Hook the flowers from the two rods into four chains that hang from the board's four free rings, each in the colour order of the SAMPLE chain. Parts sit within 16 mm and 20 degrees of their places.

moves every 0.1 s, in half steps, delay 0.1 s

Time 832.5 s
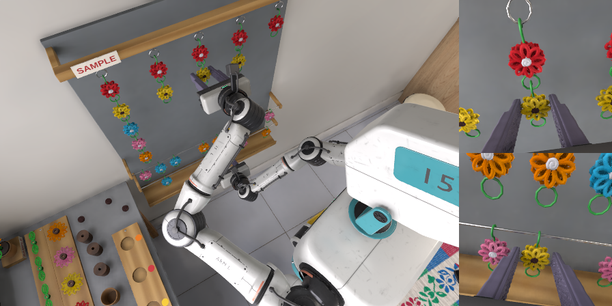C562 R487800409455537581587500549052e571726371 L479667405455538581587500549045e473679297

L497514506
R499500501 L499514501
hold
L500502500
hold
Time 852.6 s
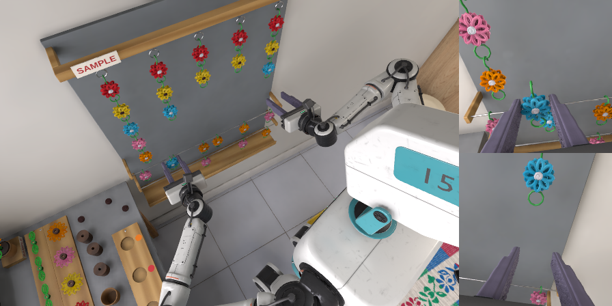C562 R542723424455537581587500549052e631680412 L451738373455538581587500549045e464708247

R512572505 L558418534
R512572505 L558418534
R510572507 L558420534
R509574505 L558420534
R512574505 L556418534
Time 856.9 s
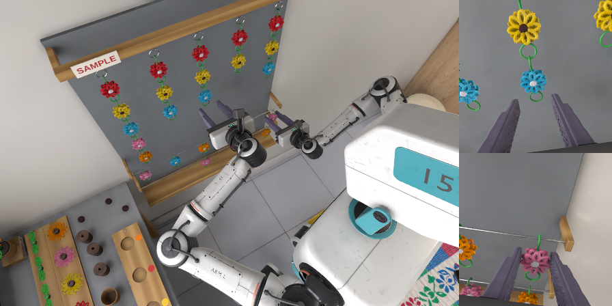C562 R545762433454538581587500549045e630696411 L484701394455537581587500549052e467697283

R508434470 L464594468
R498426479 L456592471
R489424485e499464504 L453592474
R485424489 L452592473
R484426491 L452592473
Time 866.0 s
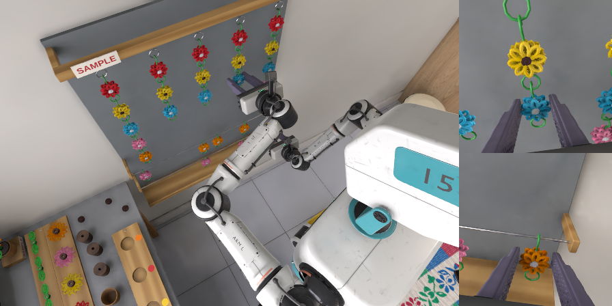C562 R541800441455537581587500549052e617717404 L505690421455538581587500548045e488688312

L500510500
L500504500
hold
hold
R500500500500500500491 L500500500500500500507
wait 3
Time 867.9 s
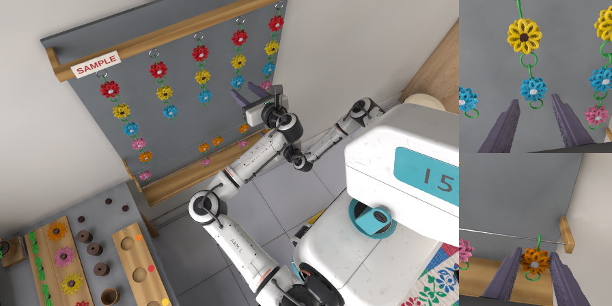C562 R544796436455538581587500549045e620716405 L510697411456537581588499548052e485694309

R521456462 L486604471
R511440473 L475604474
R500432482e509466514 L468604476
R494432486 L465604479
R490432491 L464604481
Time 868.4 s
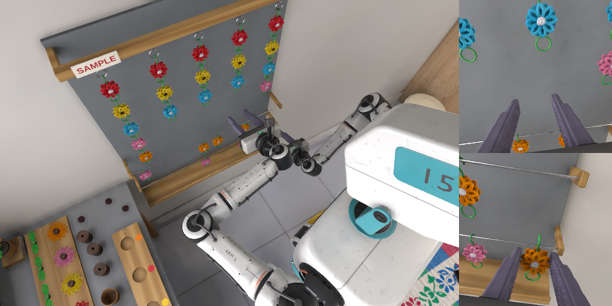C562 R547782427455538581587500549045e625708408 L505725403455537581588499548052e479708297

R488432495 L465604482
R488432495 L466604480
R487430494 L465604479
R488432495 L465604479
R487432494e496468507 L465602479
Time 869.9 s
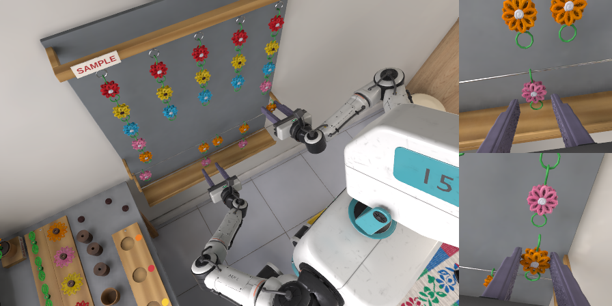C562 R537733426455538581587500549045e627687412 L478799392455537581588500548052e485735277

hold
hold
hold
hold
R492500512 L493500510
R484500521e490492499 L488500519
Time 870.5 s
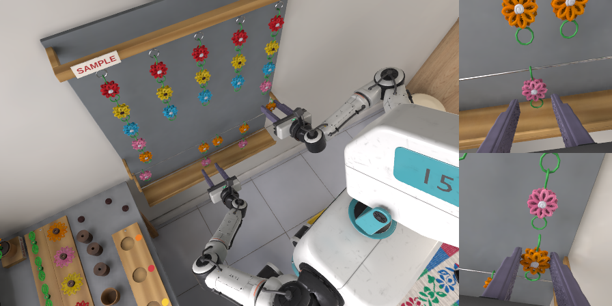C562 R537732426455537581587500549045e627687412 L478800393455538581588500548052e486735278

R482500526 L487500526
R483498528500500500500 L484500529
R486498528 L484498529
R488502522 L484500526
R492506515 L490500520
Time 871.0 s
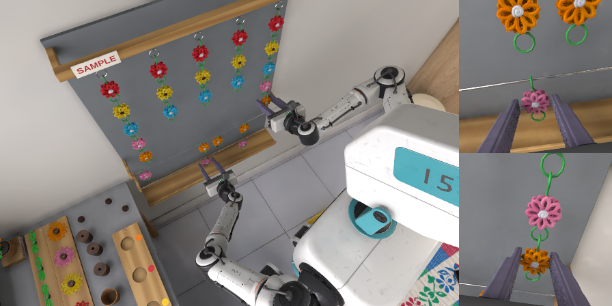C562 R532732433455537581587500548045e626686412 L473800400455538581588500548052e488734283

R493512510 L492500512
R495516506 L497500506
R497514503
R500508500
hold
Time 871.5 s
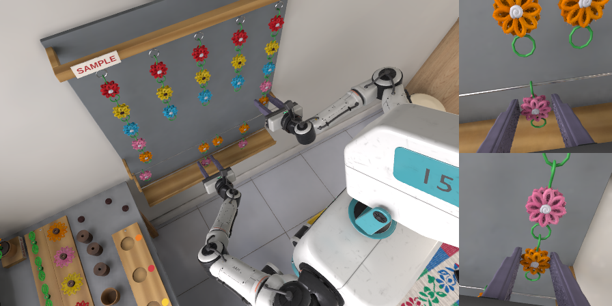C562 R531735435455537581587500549045e625687412 L472800402455538581588500548052e489734286

hold
hold
R500500500500500500507 L500500500500500500491
hold
hold
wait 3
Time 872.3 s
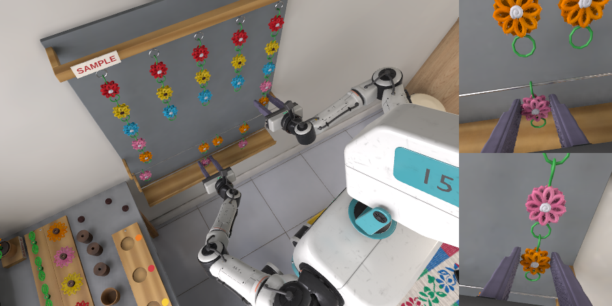C562 R531736435455537581587500549052e625687412 L472800402455538581588500548045e489734286

R503500497 L500496500
R504500493 L500492500
R508500485 L500486497
R513500477 L504486493
R518506468 L509488487e487490491
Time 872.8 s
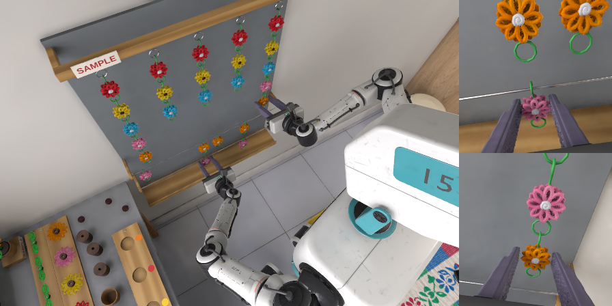C562 R532735433455537581587500549052e626687412 L472798402455538581587500548045e488733285

R523516459 L512492478
R521532459 L515488468
R512554465 L523476459
R500566473 L524450462
R489570479e461538492 L520418469
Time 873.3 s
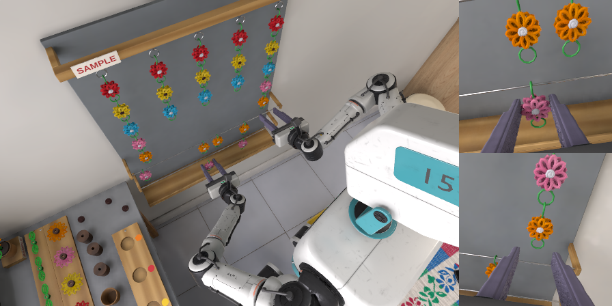C562 R537744423455537581587500549052e624692412 L477793394455538581588500548045e483731279

R482568484e460536491 L516398482
R481568485e464538489 L512394495
R480570487e464540486 L510394504
R478570488 L510394507
R478568488 L509394505
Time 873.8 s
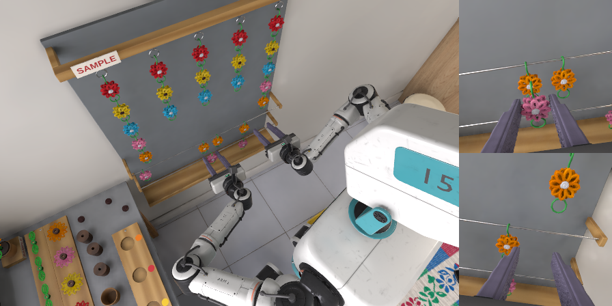C562 R531765419455537581588500548052e612706408 L481763391455538581588500548045e472719274

R480568487 L510394507
R480568487 L507396507
R480568487 L507396507e485448519
R478568488 L508396510e488446522
R477568493 L508396512e493446526
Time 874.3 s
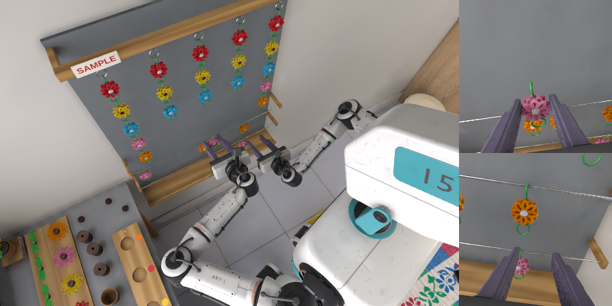C562 R525784416455537581588500548052e603717401 L484734392455538581588500548045e468706278

R476568497 L504398514
R473564500 L502404515
R477550501 L502422515
R485534502 L499446513
R490518502 L498470509
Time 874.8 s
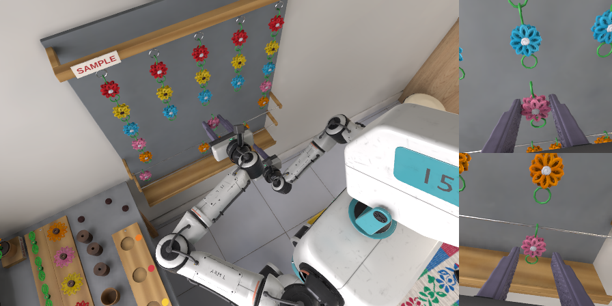C562 R519799416455537581587500548052e597726393 L484711396455538581588500548045e467694284

hold
R500502500
L500500500
hold
R497500503 L496500504
R492500512 L489502515
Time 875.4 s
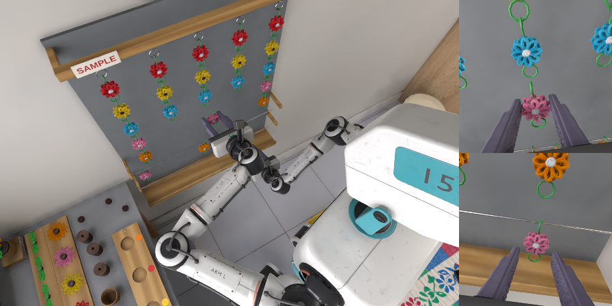C562 R519800416455537581587500549052e597726393 L484710397455538581588500548045e467693284

R488500522 L486502525
R486500528e490490502 L484500529
R484500529 L484498526
R483500528 L487500523
R487500523 L490504518
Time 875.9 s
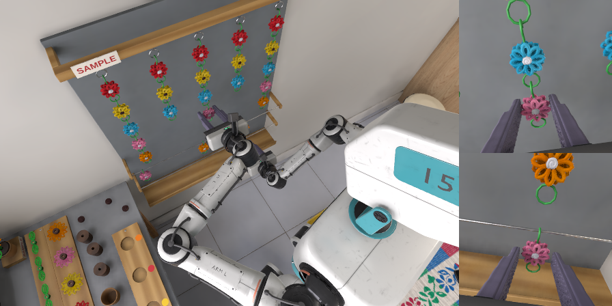C562 R515800423455537581587500549052e595725393 L480710404455538581587500548045e468693287

R491500516 L494510513
R495500509 L496514507
L497514506
L499512501
hold
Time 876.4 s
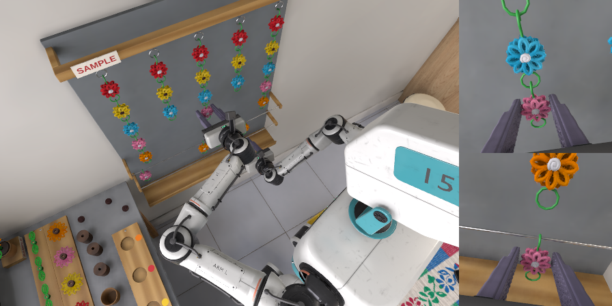C562 R513800425455537581587500549052e595724393 L479713406455538581588500548045e469694288

hold
R501500501
hold
hold
R500500500500500500491 L500500500500498500507
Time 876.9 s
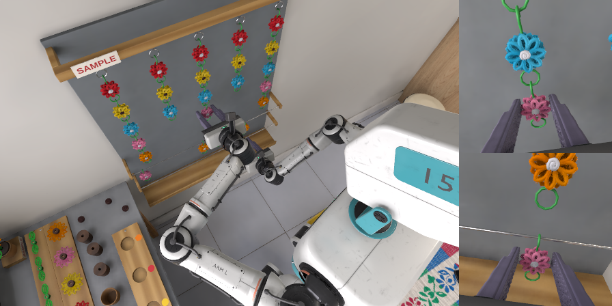C562 R514800425455537581587500549052e595724393 L479713406455538581588500548045e469694288

hold
hold
hold
hold
hold
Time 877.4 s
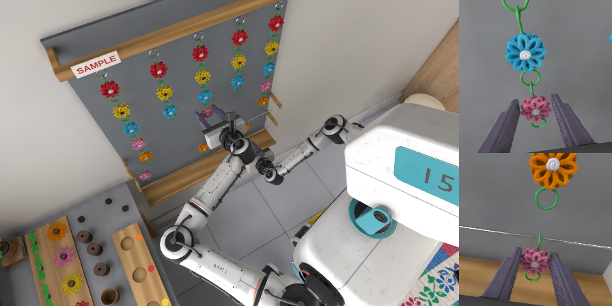C562 R514800425455537581587500549045e595724393 L479713406454538581587500549052e469695288

R500498500
R500494500 L504500496
R500488500 L507500490
R503486494 L510500480
R504486490 L514502472
R508490483 L519508464
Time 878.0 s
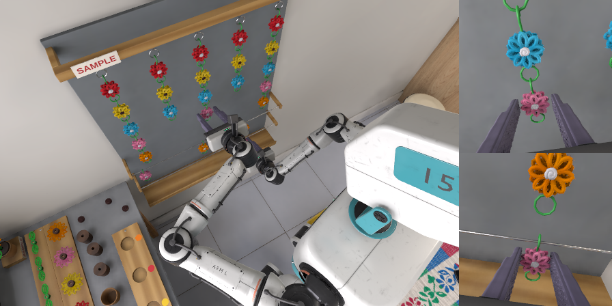C562 R514798424455538581587500549045e596723394 L481713402454538581587500549052e468695286

R514490475 L519520458
R522480463 L508538459
R525464458 L488552460
R518434462e507472522 L462556458
R510408471e504456528 L440558456
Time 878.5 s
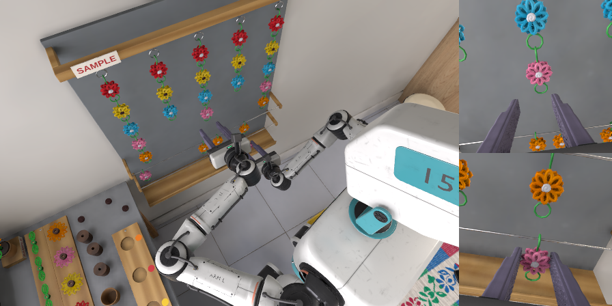C562 R519788415455538581587500549045e598720398 L480724390454538581587500549052e465701276

R500396482 L428558457
R494394489 L426558457
R490396491 L426558457
R488396492 L426558457
R488396495 L427558458
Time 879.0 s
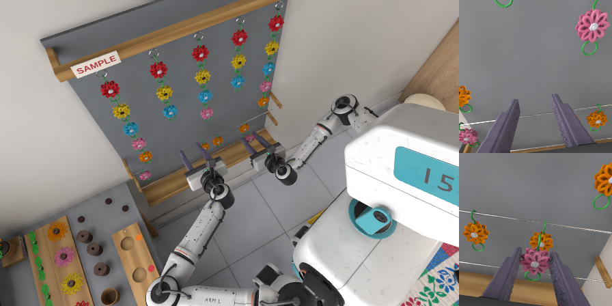C562 R518760411455538581587500549045e599707404 L460740379455538581587500549052e462704255

R487396496e491446513 L426558460
R487396496 L424558459
R487396494 L426558457
R487396496 L424558461
R485396502 L423556466
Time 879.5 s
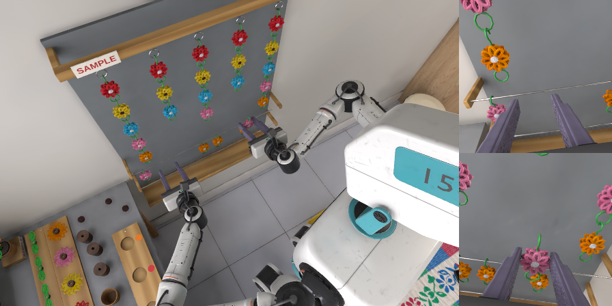C562 R515731410455538581587500549045e598693407 L439756368455538581587500549052e464707242

R482402505 L425554470
R483412507 L431550475
R486434506 L447536484
R492458506 L467522492
R496482504 L486510498
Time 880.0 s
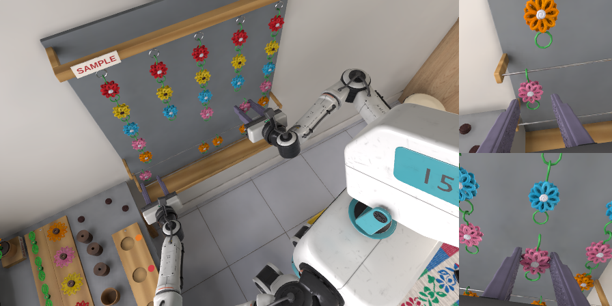C562 R511711411455538581587500549045e596683407 L423767362455538581587500549052e466711240

L497502500
R500500500
hold
R499500501 L499500501
R494500513 L495500509
R487502523 L491500516
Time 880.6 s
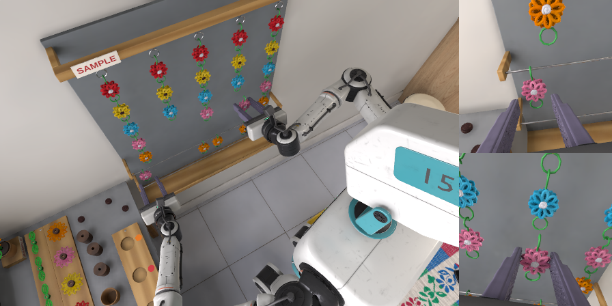C562 R510710411455538581587500549045e596682407 L422768362454538581587500549052e466711241

R484502529 L487500523
R484500529 L486500528
R486500525 L484500529
R487502520 L484500526
R491508516 L488498519
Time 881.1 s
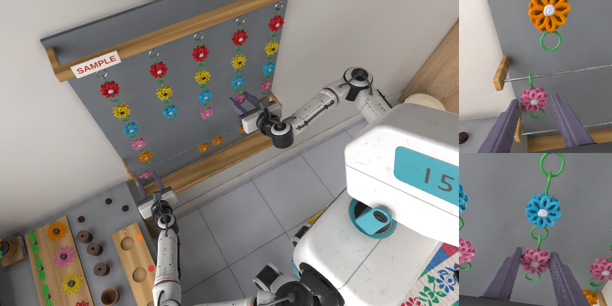C562 R506710419455538581588500548045e598682408 L419768369455538581587500549052e465712248

R495512512 L494500513
R497514506
R497512503 L500500503
R499508501
hold
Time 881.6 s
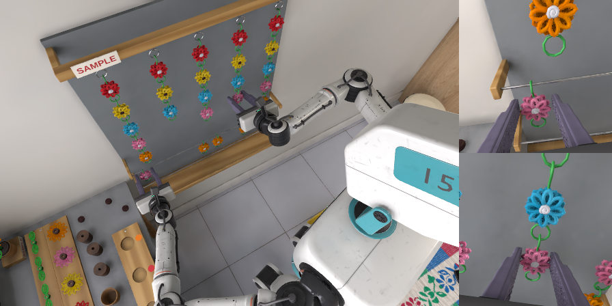C562 R505713421455537581587500549045e598684408 L417768371454538581587500549052e465712250

hold
hold
R500500500500500500507 L500500500501500499491
hold
L500500500500500500500
hold
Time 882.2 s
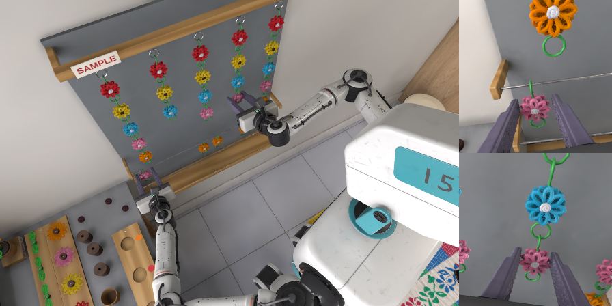C562 R505714421455537581587500549052e598684408 L417768372455538581587500549045e465712250

hold
hold
R503500497 L500496500
R505500491 L500492500
R509500484 L501488496
R512500475e497492500 L504486493
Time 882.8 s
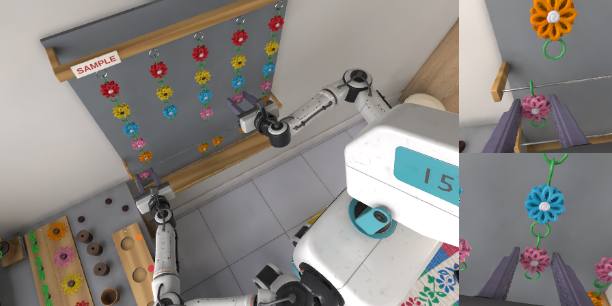C562 R506714419455537581587500549052e598684408 L418766371455538581587500549045e464711250

R518506468 L508488485
R523514459 L512490478
R519532458 L517488469
R511550464 L522480461
R499562472 L526464462
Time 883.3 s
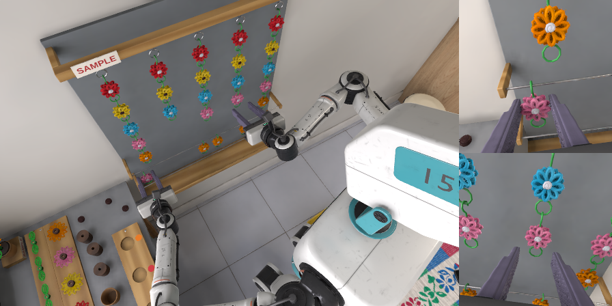C562 R511720409455537581587500549052e595687407 L421762364454538581587500549045e464707241

R487566475 L531442474
R479566481 L539428495
R474566484 L552426514
R472566483 L559426527
R472566483 L560426532
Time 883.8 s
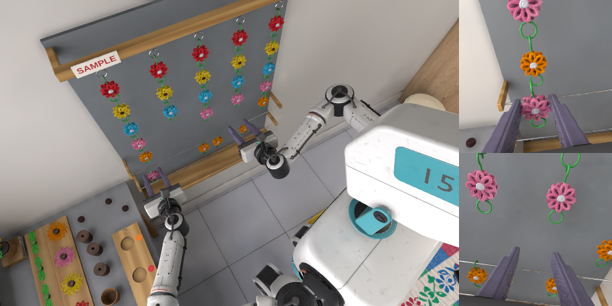C562 R505738404455537581588500548052e587698401 L434744364454538581587500549045e462697237

R474564484 L558424534
R474566484 L558426534
R472564486 L557426535
R471564490 L556424540e491468546
R470564494 L552426541e493464550
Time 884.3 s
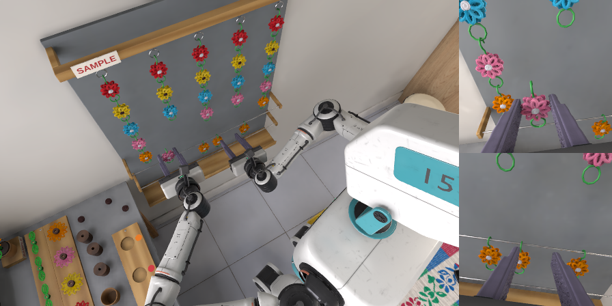C562 R497756400455537581588500548052e580708394 L449723373455538581587500549045e459690247

R470562497 L547430543
R473548500 L537442536
R482532500 L524462527
R489516501 L511480515
R494506500 L505492507
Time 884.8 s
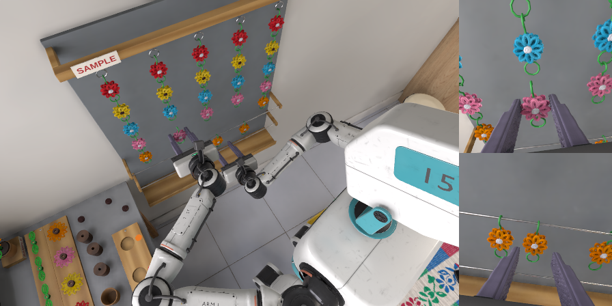C562 R491767400455537581588500548052e577713388 L458710382455538581587500549045e459684258

R500502500
L500500500
hold
R499500504 L496502504
R494500513 L491502513
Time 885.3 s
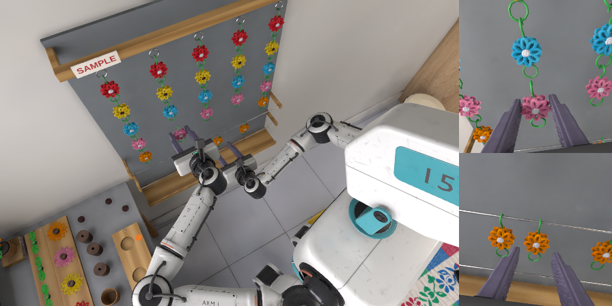C562 R491768400455537581587500549052e577714388 L458710382455538581587500549045e459684258

R488500522 L486502522
R484500526 L483502528
R483498528 L484500526
R484498529 L487500523
R487500523 L491504519
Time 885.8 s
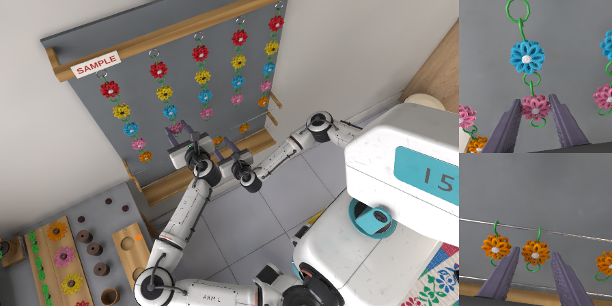C562 R487768407455537581587500548052e577712388 L454710389455538581587500549045e460684263

R491500516 L494510513
R495500509 L495514509
R497500503 L496514504
L499512501
hold
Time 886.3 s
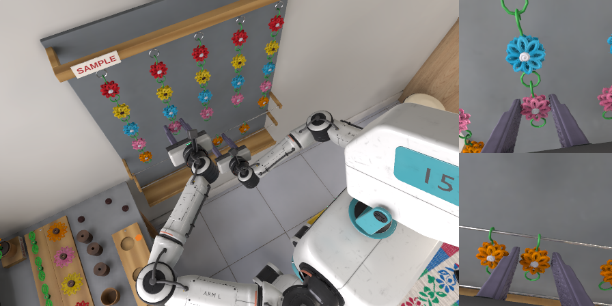C562 R486768410455537581587500548052e577712388 L453713391455538581587500549045e460686265

hold
hold
R500500500500500500491 L500500500500500500507
hold
hold
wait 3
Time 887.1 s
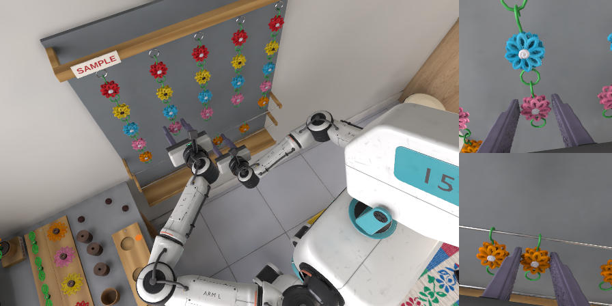C562 R486768410455537581587500549045e577712388 L453714391455538581587500549052e460686265

R500496500 L501500496
R500490500 L504500493
R501486499e497486506 L508500485
R504486493 L513500477
R508488485 L517498469
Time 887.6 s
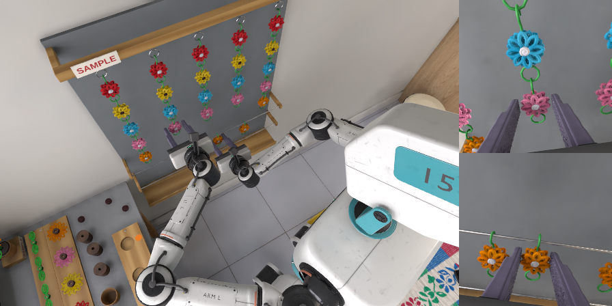C562 R486765409455537581587500549045e576710389 L455714388455538581587500549052e460686262

R512492478 L520498466
R517490472 L514496467
R522480463 L501494469
R519460461 L486492471
R511436467 L467494470
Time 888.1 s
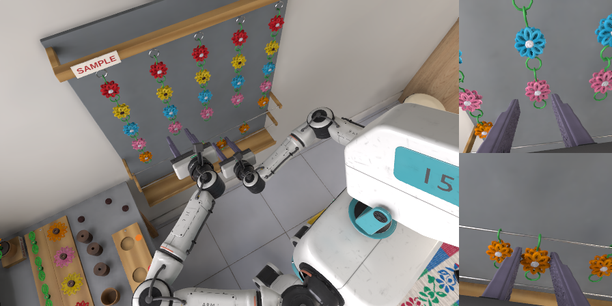C562 R491760401455537581587500549045e577709390 L456712379455538581587500549052e459685254

R497422476 L453494471
R485418484 L449492473500502500500
R475422488 L448492477
R473424494 L449494478
R477438498 L460496485
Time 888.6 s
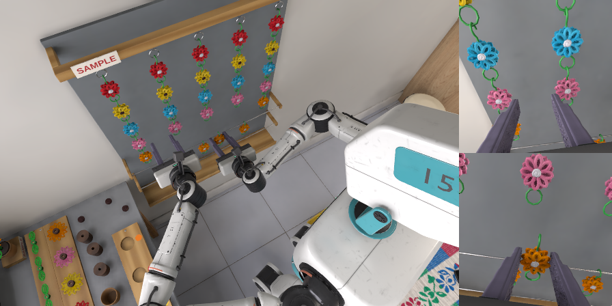C562 R487738396455538581587500549045e573699390 L443710372455538581588500548052e459684243

R483458501 L473496491
R489478501 L484498497
hold
hold
hold
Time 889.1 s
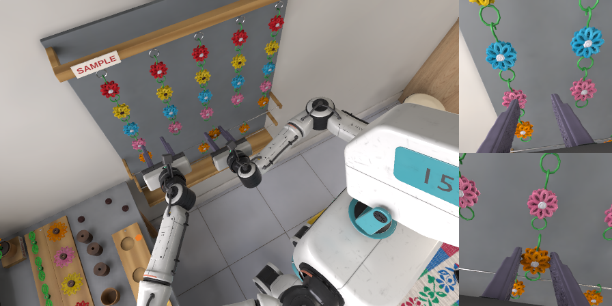C562 R484732396455537581587500549045e571696390 L439710371455538581588500548052e460683241

hold
hold
L501502501
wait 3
R492500512
R486500522
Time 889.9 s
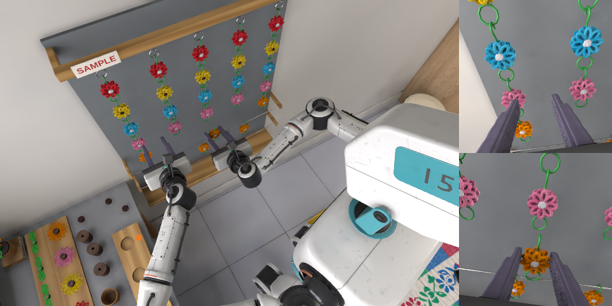C562 R484732396455537581587500549045e571696390 L439710371455538581588500548052e460683241

R483500528
R483500528
R486500525
R488502522
R491506516
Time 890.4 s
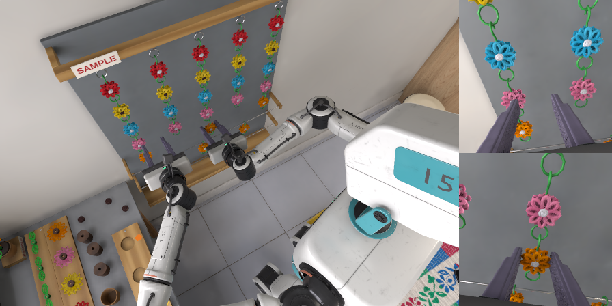C562 R480733404455537581588500548045e572696390 L439710371455538581588500548052e460683241

R493512510
R496514504e500500500
R499514501
R500508500
hold
